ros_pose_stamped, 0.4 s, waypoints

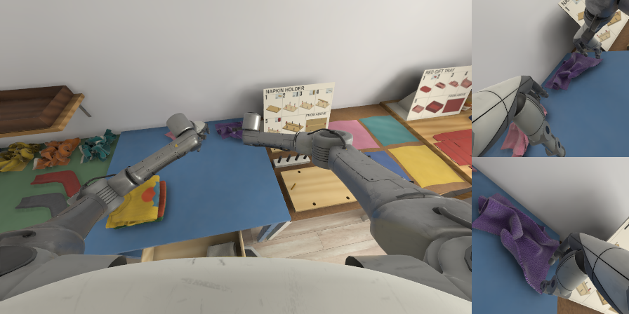R 782 -90 820, 3 -17 -99, 100 -3 3, 23, tips 14 24 134, 16 78 136, 7 47 80, -11 43 71. L 671 163 893, 3 -1 -100, -97 26 -3, 73, tips 9 10 133, 16 -111 135, 7 -47 81, -11 -44 72. Base. Head 0 54. Camera 130 1 1500, 58 0 -81, 0 -100 0
right_pose: {position: {x: 0.7820, y: -0.0899, z: 0.8204}, orientation: {x: 0.715, y: 0.693, z: -0.049, w: 0.071}}
right_gripper: {position: 0.0226}
right_thumb: {thumb_x: 0.0142, thumb_y: 0.0236, thumb_z: 0.1339}
right_index: {index_x: 0.0162, index_y: 0.0776, index_z: 0.1356}
right_middle: {middle_x: 0.0071, middle_y: 0.0472, middle_z: 0.0803}
right_ring: {ring_x: -0.0105, ring_y: 0.0432, ring_z: 0.0711}
left_pose: {position: {x: 0.6712, y: 0.1634, z: 0.8925}, orientation: {x: -0.609, y: 0.793, z: -0.012, w: 0.011}}
left_gripper: {position: 0.0732}
left_thumb: {thumb_x: 0.0087, thumb_y: 0.0103, thumb_z: 0.1327}
left_index: {index_x: 0.0163, index_y: -0.1110, index_z: 0.1346}
left_middle: {middle_x: 0.0066, middle_y: -0.0472, middle_z: 0.0805}
left_ring: {ring_x: -0.0111, ring_y: -0.0436, ring_z: 0.0717}
base: {forward: 0.0000, left: 0.0000, turn_left: 0.000}
head: {pan: 0.001, tilt: 0.943}

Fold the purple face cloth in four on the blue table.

right_pose: {position: {x: 0.7887, y: -0.0914, z: 0.7983}, orientation: {x: 0.717, y: 0.689, z: -0.064, w: 0.086}}
right_thumb: {thumb_x: 0.0138, thumb_y: 0.0236, thumb_z: 0.1339}
right_index: {index_x: 0.0161, index_y: 0.0777, index_z: 0.1356}
right_ring: {ring_x: -0.0105, ring_y: 0.0432, ring_z: 0.0712}
left_pose: {position: {x: 0.6713, y: 0.1629, z: 0.8921}, orientation: {x: -0.609, y: 0.793, z: -0.013, w: 0.010}}
left_gripper: {position: 0.0735}
left_thumb: {thumb_x: 0.0087, thumb_y: 0.0104, thumb_z: 0.1326}
left_index: {index_x: 0.0163, index_y: -0.1118, index_z: 0.1345}
left_ring: {ring_x: -0.0111, ring_y: -0.0436, ring_z: 0.0716}
base: {forward: -0.0003, left: 0.0000, turn_left: 0.000}
